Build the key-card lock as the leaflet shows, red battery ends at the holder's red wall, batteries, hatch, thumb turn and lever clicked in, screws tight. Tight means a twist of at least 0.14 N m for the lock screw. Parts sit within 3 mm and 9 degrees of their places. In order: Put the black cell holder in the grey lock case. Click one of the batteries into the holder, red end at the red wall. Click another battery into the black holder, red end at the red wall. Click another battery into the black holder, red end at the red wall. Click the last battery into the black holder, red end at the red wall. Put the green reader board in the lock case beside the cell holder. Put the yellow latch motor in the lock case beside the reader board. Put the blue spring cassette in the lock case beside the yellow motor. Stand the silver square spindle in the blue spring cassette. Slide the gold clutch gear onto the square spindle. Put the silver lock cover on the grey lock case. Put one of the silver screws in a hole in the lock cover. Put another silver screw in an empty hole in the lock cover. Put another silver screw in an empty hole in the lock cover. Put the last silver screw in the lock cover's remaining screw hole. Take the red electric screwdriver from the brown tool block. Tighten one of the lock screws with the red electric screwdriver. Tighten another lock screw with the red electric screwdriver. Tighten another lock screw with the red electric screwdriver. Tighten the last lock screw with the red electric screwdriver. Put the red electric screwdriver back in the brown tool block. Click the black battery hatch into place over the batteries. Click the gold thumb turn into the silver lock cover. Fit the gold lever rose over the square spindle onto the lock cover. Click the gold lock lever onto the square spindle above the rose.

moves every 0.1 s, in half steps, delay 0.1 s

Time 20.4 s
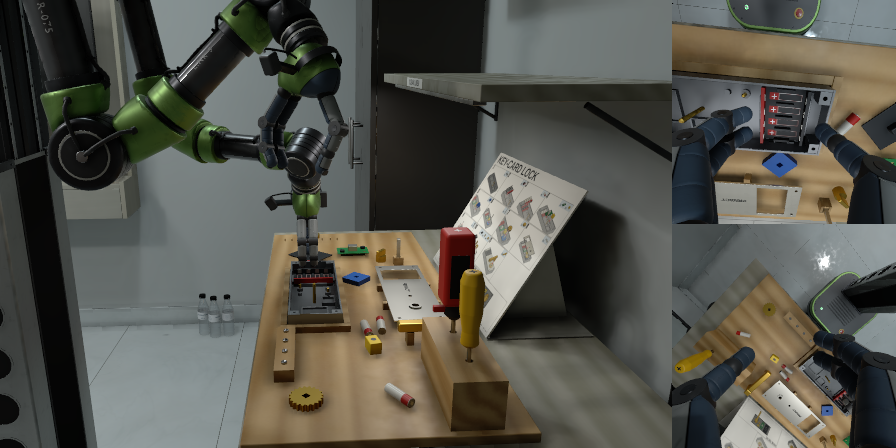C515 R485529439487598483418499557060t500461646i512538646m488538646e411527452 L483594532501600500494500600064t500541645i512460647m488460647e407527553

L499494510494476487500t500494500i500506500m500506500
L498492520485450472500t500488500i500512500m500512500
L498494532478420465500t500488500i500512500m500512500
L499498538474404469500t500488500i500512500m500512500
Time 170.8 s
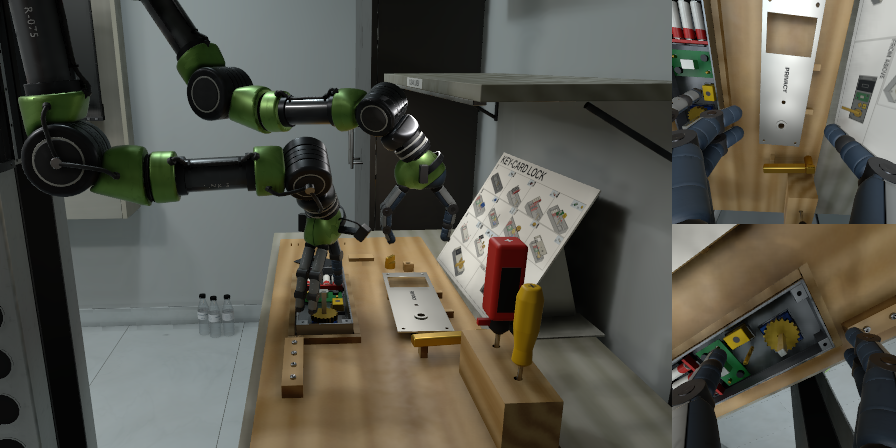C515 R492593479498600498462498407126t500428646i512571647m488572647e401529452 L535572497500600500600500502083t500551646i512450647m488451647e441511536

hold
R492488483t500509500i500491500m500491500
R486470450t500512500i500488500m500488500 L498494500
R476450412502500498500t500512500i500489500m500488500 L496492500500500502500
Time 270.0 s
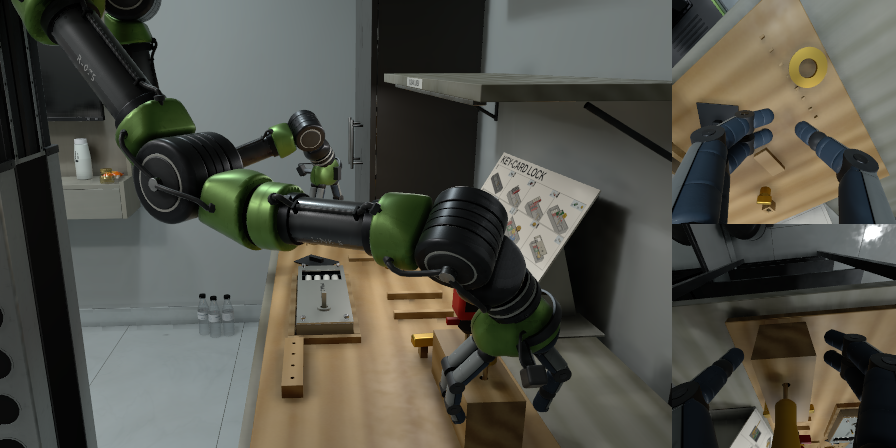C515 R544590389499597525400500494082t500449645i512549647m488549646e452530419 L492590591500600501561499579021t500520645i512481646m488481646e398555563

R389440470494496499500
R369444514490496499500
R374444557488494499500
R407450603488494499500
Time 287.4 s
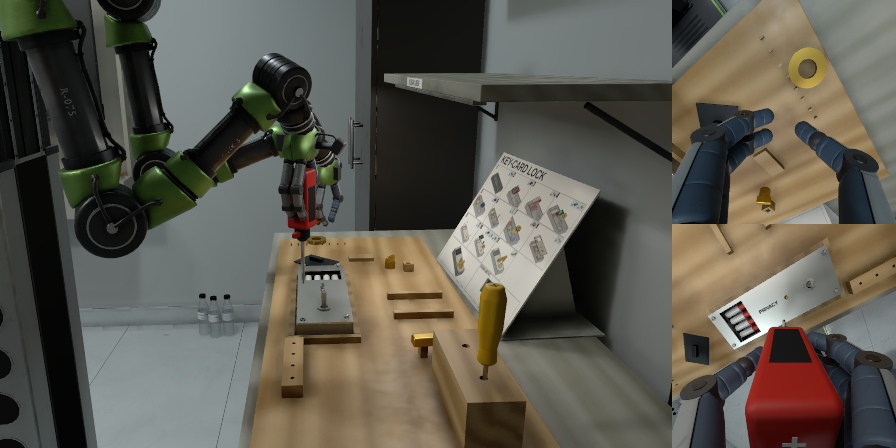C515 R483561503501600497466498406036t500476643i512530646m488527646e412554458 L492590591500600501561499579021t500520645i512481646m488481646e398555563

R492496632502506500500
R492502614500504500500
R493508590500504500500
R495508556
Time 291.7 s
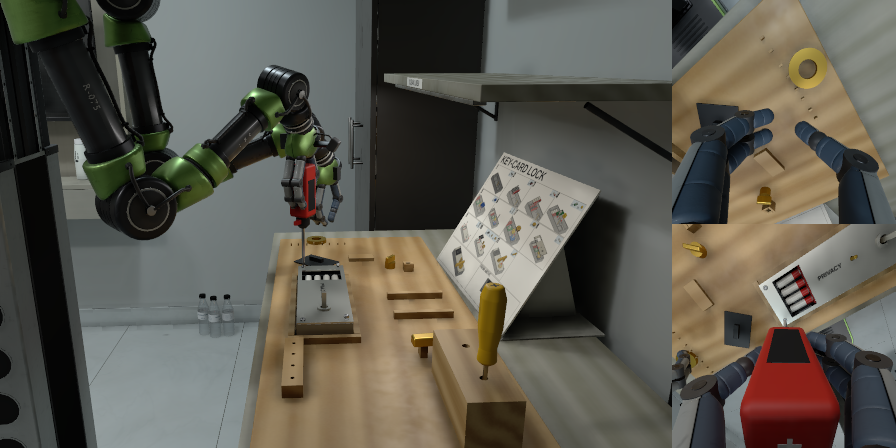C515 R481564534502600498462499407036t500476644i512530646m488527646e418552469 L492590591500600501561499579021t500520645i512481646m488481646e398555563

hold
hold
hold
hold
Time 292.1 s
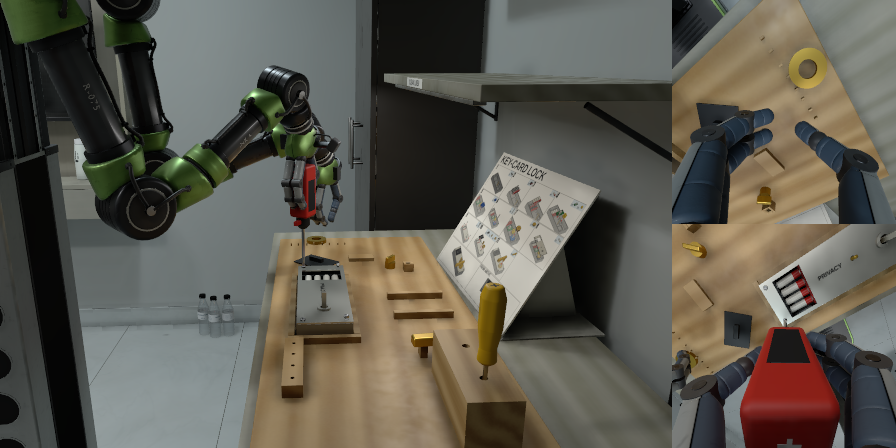C515 R481565534502600498462499407036t500476644i512530646m488527646e417552469 L492590591500600501561499579021t500520645i512481646m488481646e398555563

hold
R496516498
hold
hold
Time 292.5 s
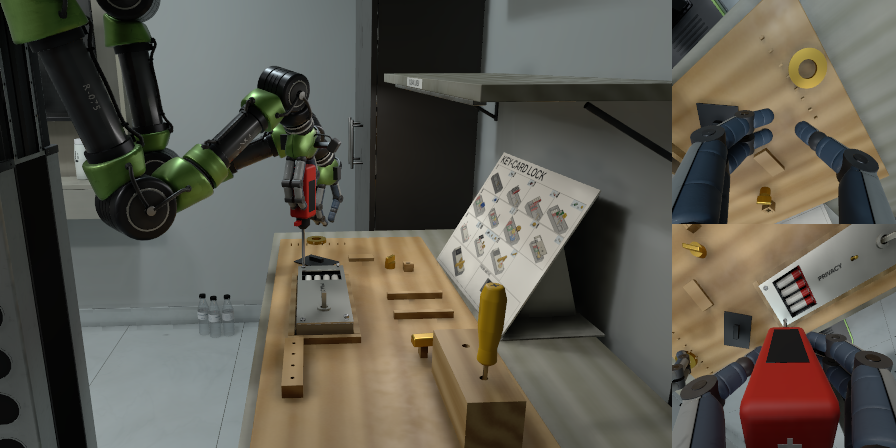C515 R481565534502600498463499407035t500476644i512529646m488528646e417552469 L492590591500600501561499579021t500520645i512481646m488481646e398555563

hold
hold
hold
hold
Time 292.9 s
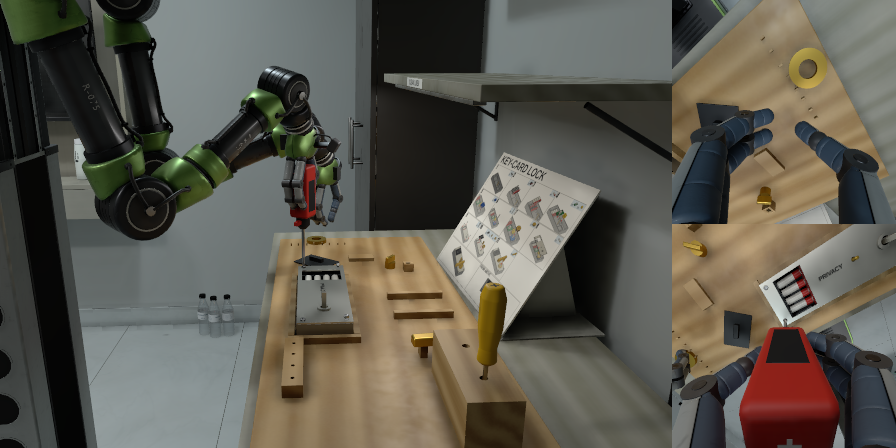C515 R481565534502600498463499407035t500476644i512529646m488527646e417552469 L492590591500600501561499579021t500520645i512481646m488481646e398555563

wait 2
R497510496500498500500
R496506498500496500500
R496502498500494500500
R496498498500494502500
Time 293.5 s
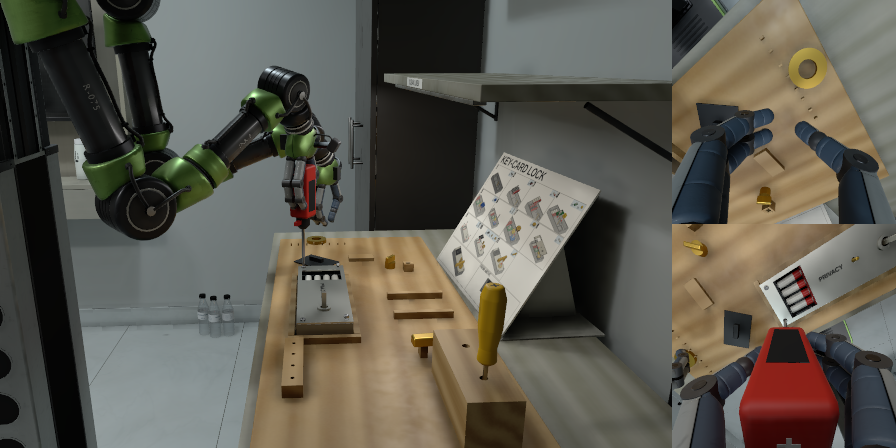C515 R481565534502600498465499407036t500476644i512529646m488527646e417552469 L492590591500600501561499579021t500520645i512481646m488481646e398555563

R496496498
R496494498500496500500
R496490498
R496486498500496500500
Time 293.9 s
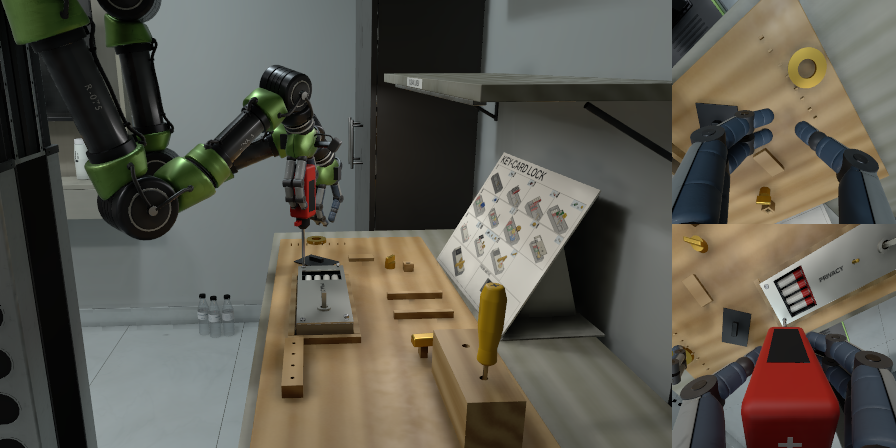C515 R481565534501600498467499406036t500476644i512529646m488527646e418552469 L492590591500600501561499579021t500520645i512481646m488481646e398555563

R496484498
R498486498500498500500
hold
hold
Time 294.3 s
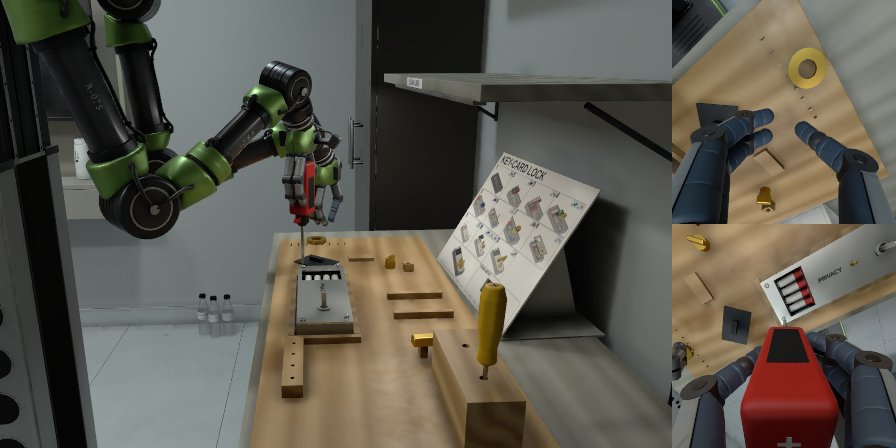C515 R481563533501600498469499405036t500476644i512529646m488527646e418551470 L492590591500600501561499579021t500520645i512481646m488481646e398555563

R498496498
hold
hold
R522492501500502500500
R548488502500506500500
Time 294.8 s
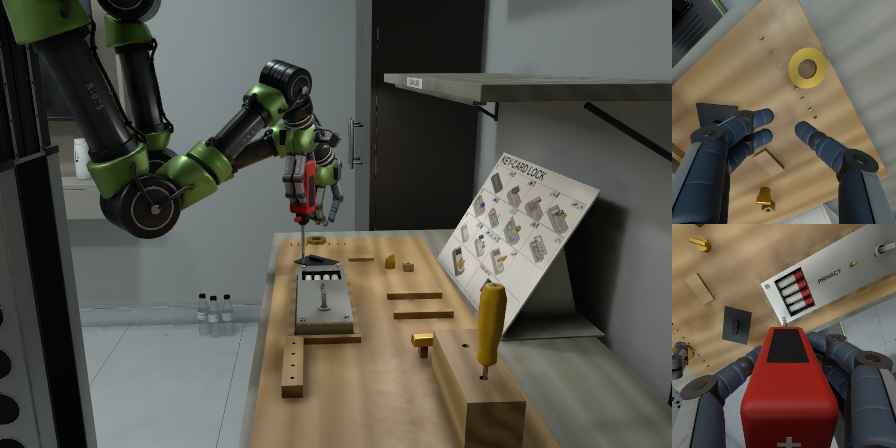C515 R481562533501600498469499405036t500476644i512529646m488527646e419551470 L492590591500600501561499579021t500520645i512481646m488481646e398555563

R570486503500508498500
R576488501500508498500
R570494503500508498500
R558502501502508498500
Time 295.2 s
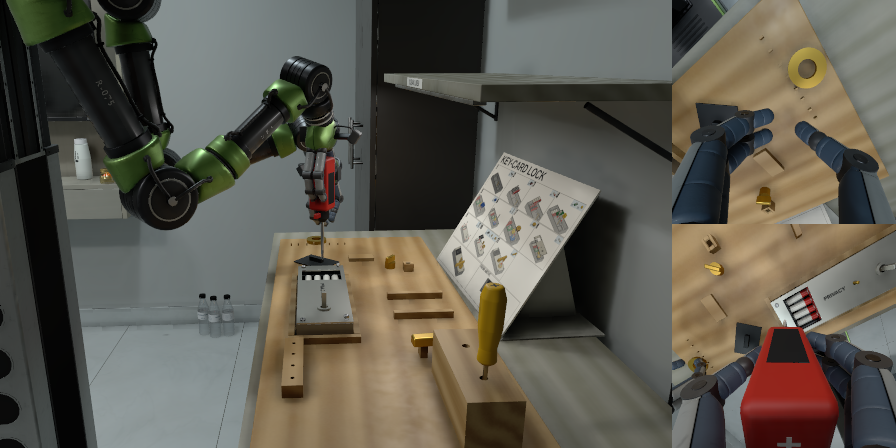C515 R493561534502600498465499406036t500476644i512529646m488527646e425549473 L492590591500600501561499579021t500520645i512481646m488481646e398555563

R536504500
hold
R502496498500500500500
hold
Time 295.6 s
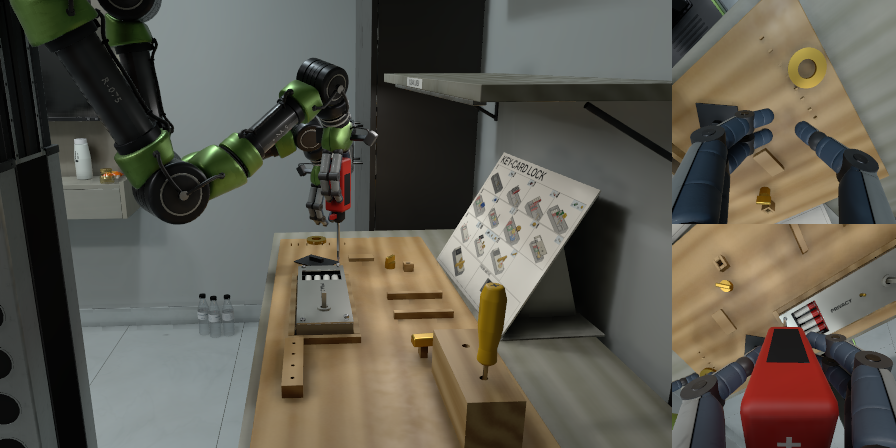C515 R500561535502600499462500407036t500476644i512529646m488527646e430547475 L492590591500600501561499579021t500520645i512481646m488481646e398555563

hold
R498498498
R498504496
R498508496
R497514496
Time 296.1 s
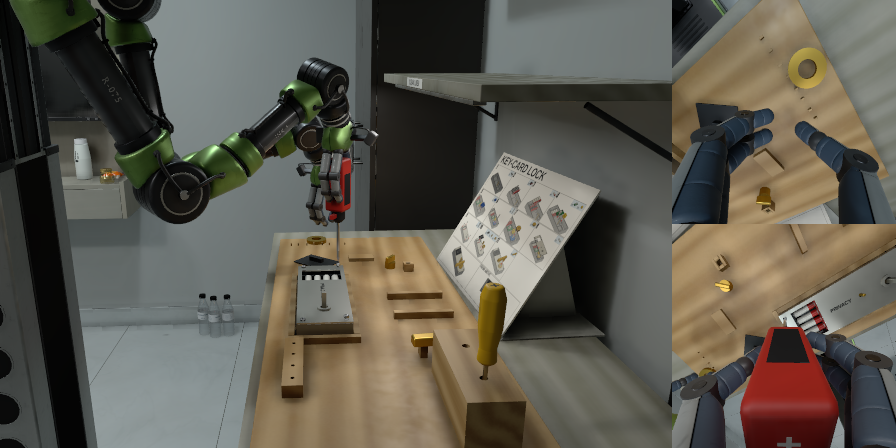C515 R500562535502600498462499407036t500476644i512529646m488527646e430546475 L492590591500600501561499579021t500520645i512481646m488481646e398555563

R498514498
R498514498
R498516498
hold
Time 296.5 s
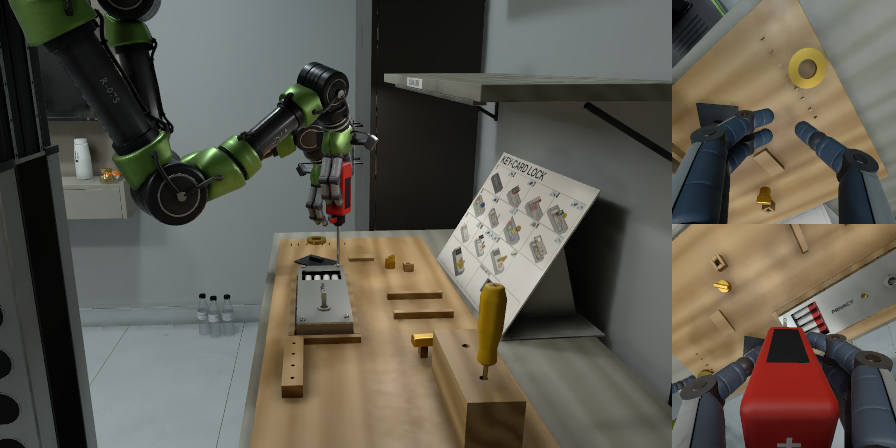C515 R500563534502600499463500407036t500476644i512529646m488527646e429547474 L492590591500600501561499579021t500520645i512481646m488481646e398555563

R496516498
hold
R496516498
hold
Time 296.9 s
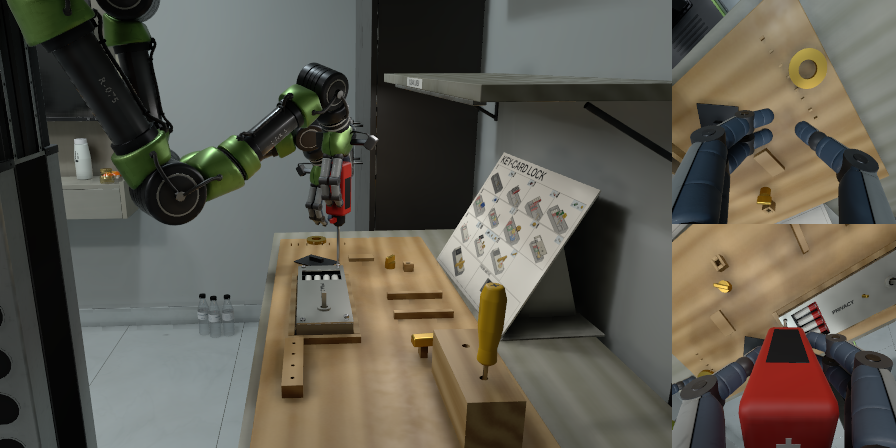C515 R500564534502600499463500407036t500476644i512529646m488527646e429547474 L492590591500600501561499579021t500520645i512481646m488481646e398555563

hold
hold
hold
R497516496
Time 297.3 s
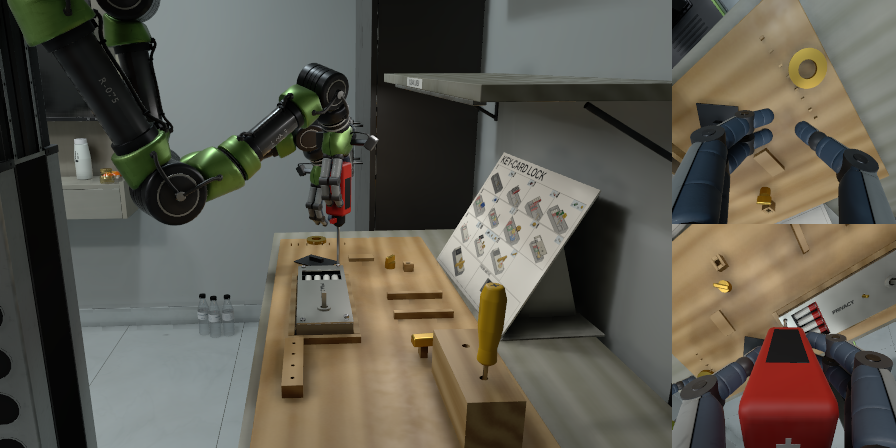C515 R500564534502600499463500407036t500476644i512529646m488527646e429547474 L492590591500600501561499579021t500520645i512481646m488481646e398555563

hold
hold
R496516498
hold
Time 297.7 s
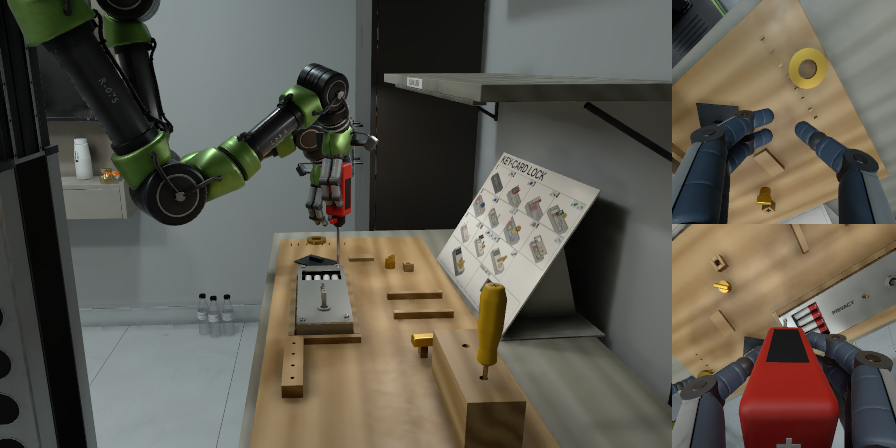C515 R500564534502600499463500407036t500476644i512529646m488527646e429547474 L492590591500600501561499579021t500520645i512481646m488481646e398555563

hold
hold
hold
hold
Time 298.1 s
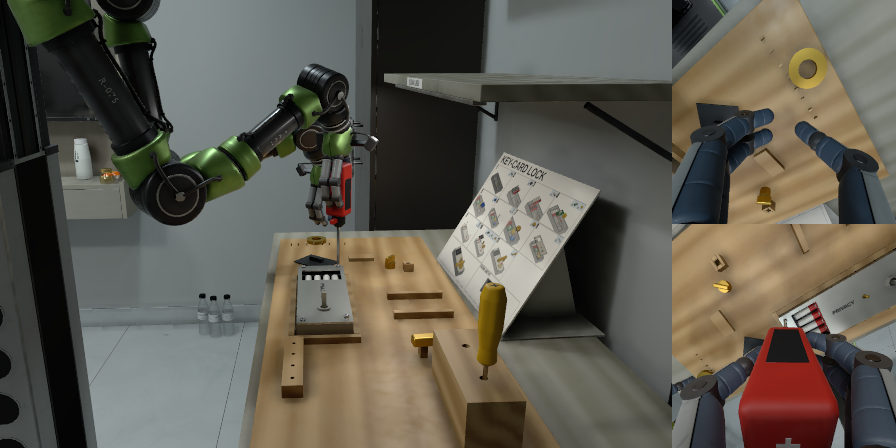C515 R500564534502600499463500407036t500476644i512529646m488527646e429547474 L492590591500600501561499579021t500520645i512481646m488481646e398555563

R496514498
R496516498
hold
hold
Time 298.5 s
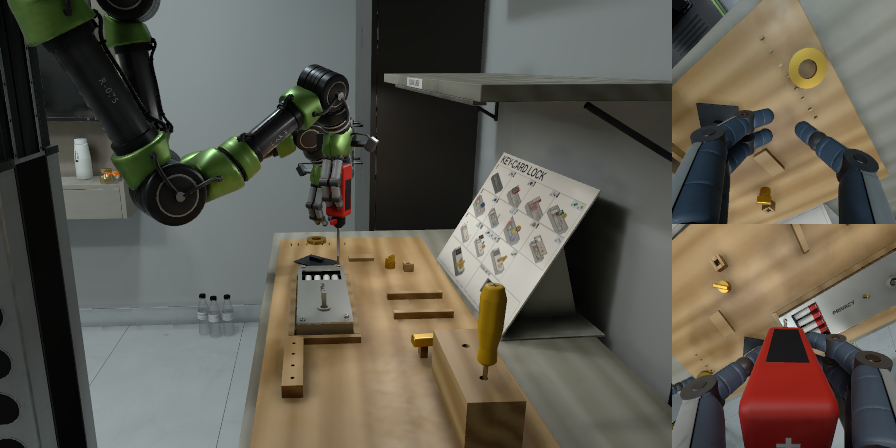C515 R500564534502600499463500407036t500476644i512529646m488527646e429547474 L492590591500600501561499579021t500520645i512481646m488481646e398555563

hold
hold
hold
R496516498
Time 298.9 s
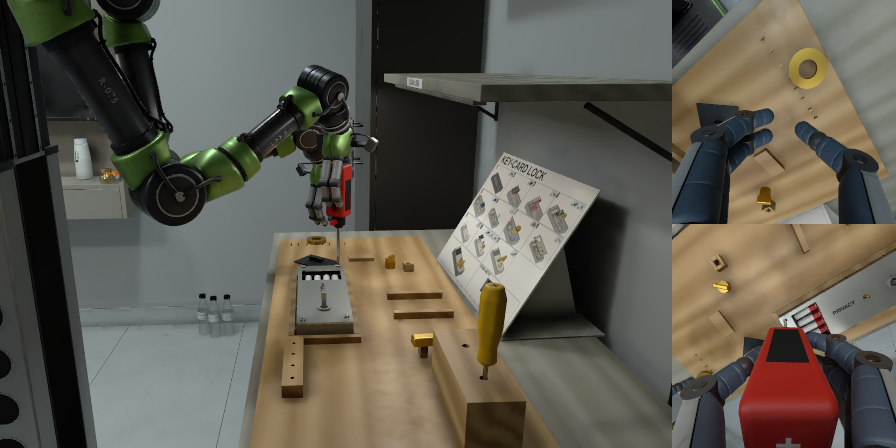C515 R500565534502600499463500407036t500476644i512529646m488527646e429547474 L492590591500600501561499579021t500520645i512481646m488481646e398555563

hold
hold
hold
R496516498
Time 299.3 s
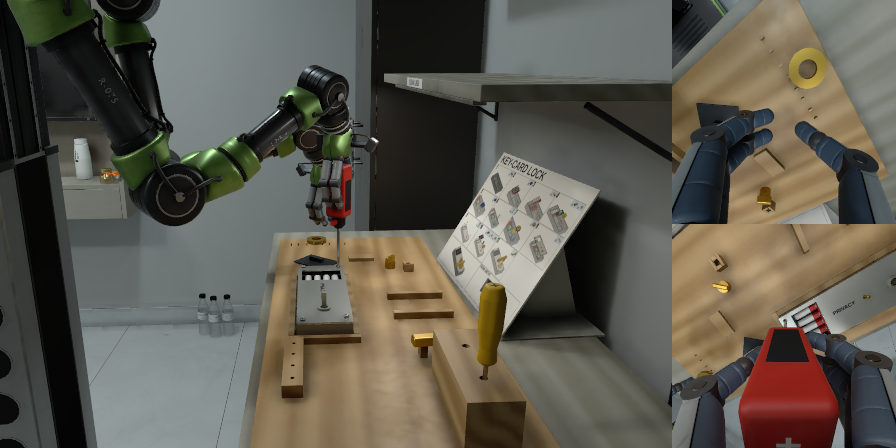C515 R500565534502600499463500407035t500476644i512529646m488527646e429547474 L492590591500600501561499579021t500520645i512481646m488481646e398555563

hold
hold
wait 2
R494510497500500502500
R494506497500498502500
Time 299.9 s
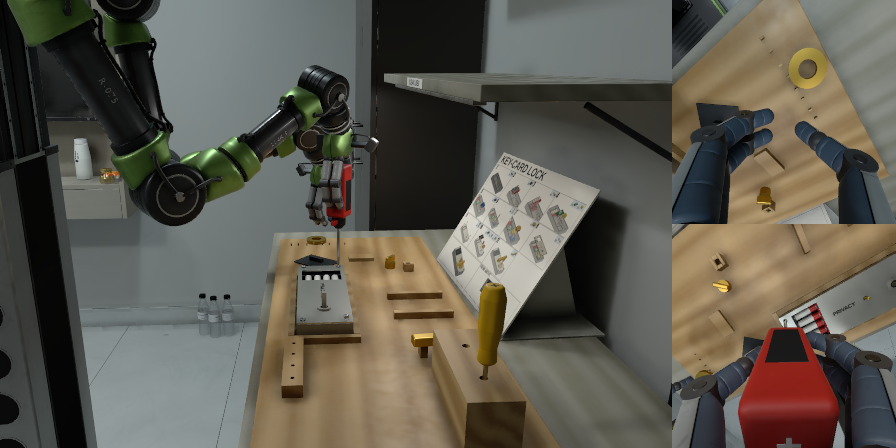C515 R500565534502600499464500407035t500476644i512529646m488527646e429547474 L492590591500600501561499579021t500520645i512481646m488481646e398555563

R496502498500496502500
R496498498
R496496498500498500500
R496492498500496500500
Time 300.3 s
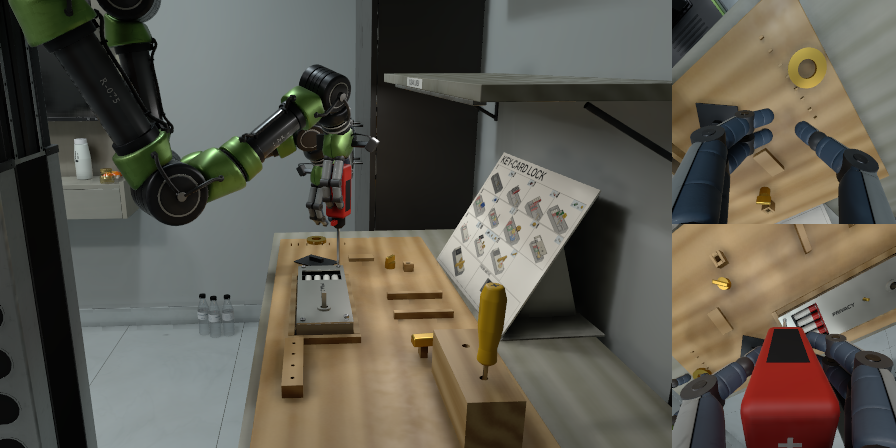C515 R500565534502600499466499406036t500476644i512529646m488527646e429547474 L492590591500600501561499579021t500520645i512481646m488481646e398555563

R496488498
R498486498500496500500
R498482500
R498482498
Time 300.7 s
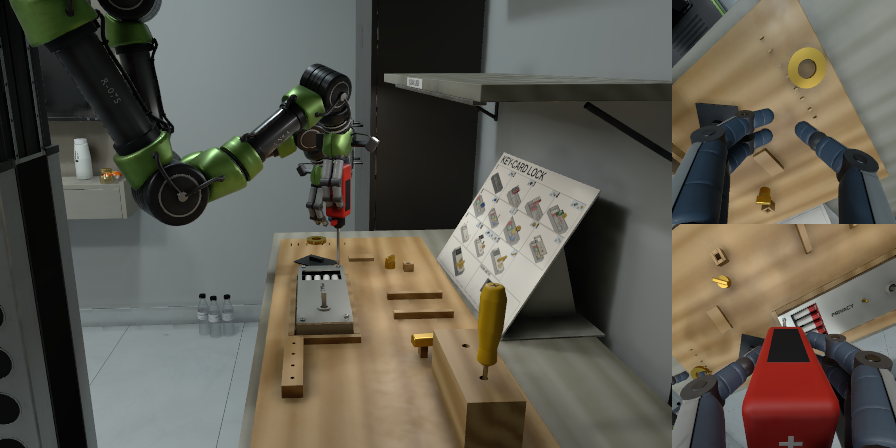C515 R500564534502600499468499405036t500476644i512529646m488527646e430547474 L492590591500600501561499579021t500520645i512481646m488481646e398555563

hold
hold
hold
R498496466500502500500
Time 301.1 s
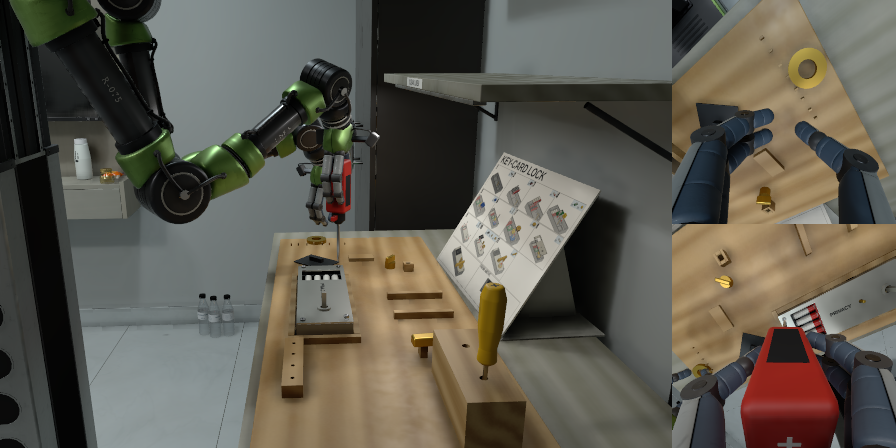C515 R500562534501600499469499405036t500476644i512529646m488527646e430546474 L492590591500600501561499579021t500520645i512481646m488481646e398555563

R499494427
R502492387500504500500
R502490367500504500500
R504490355500504500500
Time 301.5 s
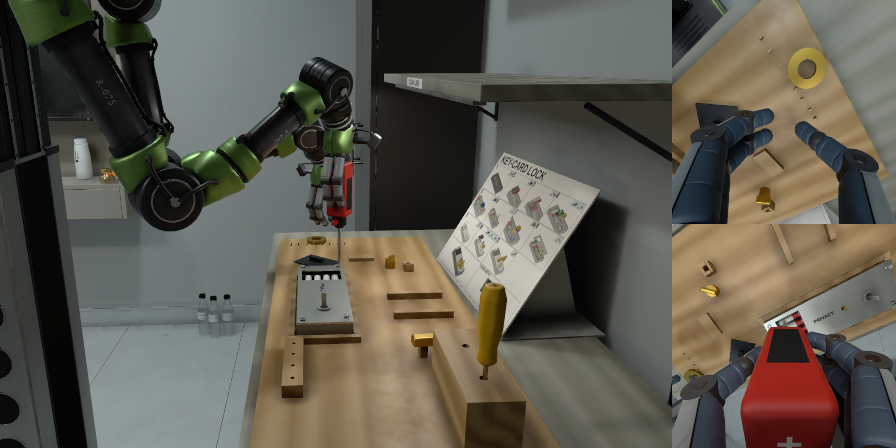C515 R500561519502600499467499406036t500476644i512529646m488527646e428549468 L492590591500600501561499579021t500520645i512481646m488481646e398555563

R504492353500504500500
R504492353498504500500
R504492353498506500500
R503494359
